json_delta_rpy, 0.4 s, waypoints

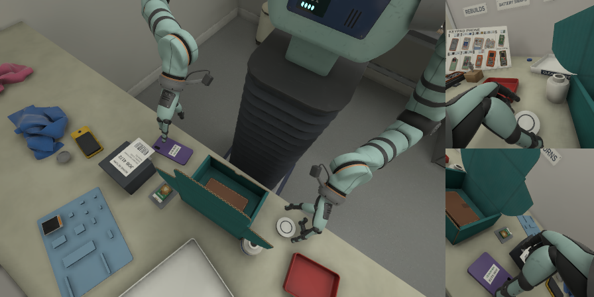R 393 -218 127, 0 4 -100, 99 11 1, 53, tips 13 -6 104, 12 85 105, 5 36 62. L 413 192 44, 39 -52 -76, -80 -60 0, 48, tips 13 2 104, 13 -81 106, 6 -36 62. Base. Camera 611 58 638, -42 -22 -88, -55 83 6

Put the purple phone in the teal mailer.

{"right": {"position": {"x": 8.7, "y": 1.4, "z": -91.9}, "rotation": {"roll": -0.1, "pitch": 0.1, "yaw": -0.1}, "thumb": {"thumb_x": -0.7, "thumb_y": 0.1, "thumb_z": 0.4}, "index": {"index_x": 0.0, "index_y": 0.6, "index_z": -0.5}, "middle": {"middle_x": 0.0, "middle_y": 0.0, "middle_z": 0.1}}, "left": {"position": {"x": -0.1, "y": 1.2, "z": -1.7}, "rotation": {"roll": 0.0, "pitch": 0.1, "yaw": 0.0}, "thumb": {"thumb_x": -0.1, "thumb_y": 0.0, "thumb_z": 0.0}, "index": {"index_x": 0.1, "index_y": 0.1, "index_z": 0.0}, "middle": {"middle_x": 0.0, "middle_y": 0.0, "middle_z": -0.1}}, "base": {"forward": -0.1, "left": -0.1, "turn_left": 0.0}}
